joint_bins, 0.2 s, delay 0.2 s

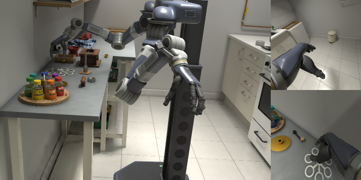R joints 44 61 -58 78 60 -71 14, 612 -205 115, -4 26 -97, 98 18 0, 28, tips 15 17 125, 15 76 126, 6 44 74, -10 40 66, -21 39 59. L joints 51 43 49 119 -30 -93 13, 63 645 185, 24 34 -91, 64 -76 -12, 96, tips 15 12 123, 21 -106 124, 4 -106 125, -13 -107 122, -28 -104 102. Torso joints 590. Base. Camera 289 1512 546, -8 -94 -34, -100 6 7

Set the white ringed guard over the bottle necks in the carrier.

137 116 131 116 132 138 118 73 128 128 128 128 128 128 128 128 128 128 128 128 128 128 128 128 128 128 128 128 128 128 255 128 128 128 128 128 128 128 128 128 128 128 128 128 128 128 128 128 128 128
